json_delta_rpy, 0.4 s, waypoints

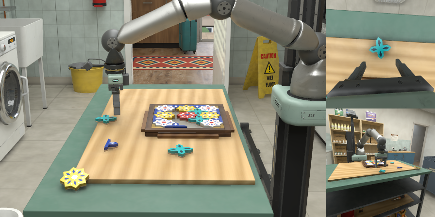R 145 -677 64, 0 1 -100, -99 -14 0, 86. Camera 1588 -478 529, -95 -3 -31, -3 100 -1

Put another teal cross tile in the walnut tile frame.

{"arm": {"position": {"x": 4.1, "y": -36.5, "z": -13.0}, "rotation": {"roll": -0.5, "pitch": -0.1, "yaw": 1.7}}}
